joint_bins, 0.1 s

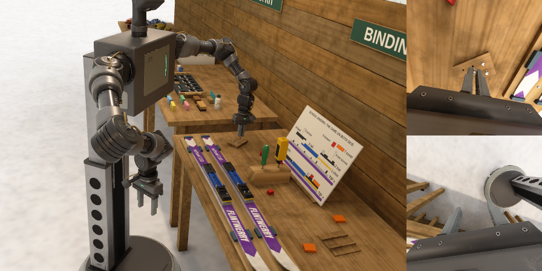R joints 77 56 -121 135 -63 -34 -89, 281 -340 953, 0 0 -100, -95 31 0, 58. L joints 72 70 -117 87 -47 -4 55, 378 569 891, 0 0 -100, -79 -61 0, 8. Torso joints 914. Base. Camera 840 -1385 1836, -30 85 -44, 93 37 8

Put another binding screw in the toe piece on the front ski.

128 128 128 128 128 128 128 134 130 125 131 138 122 122 138 15 128 128 128 128
